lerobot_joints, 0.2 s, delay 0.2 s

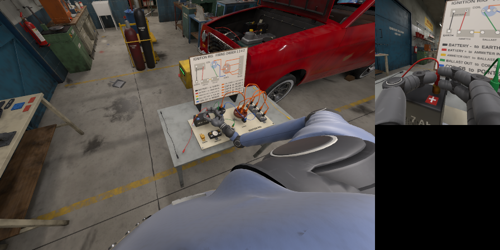R joints 25 67 -86 96 62 -1 153, 719 -499 967, 98 19 5, 19 -98 2, 1, tips 0 -13 160, 15 9 162, -15 13 161. Torso joints 913. Base. Camera 120 -40 1722, 56 -26 -79, -43 -90 0
{"j1.pos": 25.1, "j2.pos": 67.2, "j3.pos": -86.4, "j4.pos": 96.2, "j5.pos": 62.1, "j6.pos": -1.2, "j7.pos": 152.7, "grip.pos": 1, "thumb_x.pos": 0.0, "thumb_y.pos": -13.0, "thumb_z.pos": 160.3, "index_x.pos": 15.2, "index_y.pos": 9.3, "index_z.pos": 161.6, "middle_x.pos": -15.2, "middle_y.pos": 12.5, "middle_z.pos": 161.2, "t1.pos": 913.3, "forward.pos": 0.0, "left.pos": 0.0, "turn_left.pos": 0.0}

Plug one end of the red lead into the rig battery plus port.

{"j1.pos": 25.1, "j2.pos": 67.4, "j3.pos": -86.5, "j4.pos": 96.6, "j5.pos": 61.6, "j6.pos": -1.6, "j7.pos": 152.5, "grip.pos": 0, "thumb_x.pos": 0.0, "thumb_y.pos": 2.0, "thumb_z.pos": 149.5, "index_x.pos": 15.2, "index_y.pos": -3.2, "index_z.pos": 153.4, "middle_x.pos": -15.2, "middle_y.pos": -0.6, "middle_z.pos": 153.7, "t1.pos": 912.4, "forward.pos": 0.0, "left.pos": 0.0, "turn_left.pos": 0.0}
